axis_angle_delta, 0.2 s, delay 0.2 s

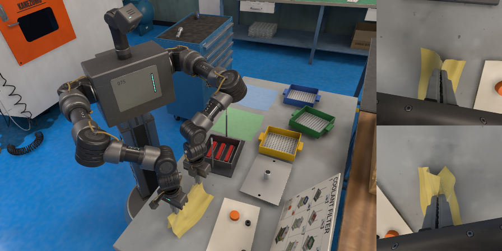R 563 -88 97, 0 0 -100, -89 -45 0, 2. L 485 71 88, 0 0 -100, 90 44 0, 2. Base. Camera 1153 -276 1041, -69 34 -64, 51 86 -9

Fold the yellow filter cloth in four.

right position: 0.1 0.1 3.6; rotation: -0.96 0.28 -0.05 0.2; gripper: 0.0
left position: 0.0 0.1 4.0; rotation: 0.64 0.74 0.23 0.2; gripper: 0.0
base: 0.0 0.0 0.0
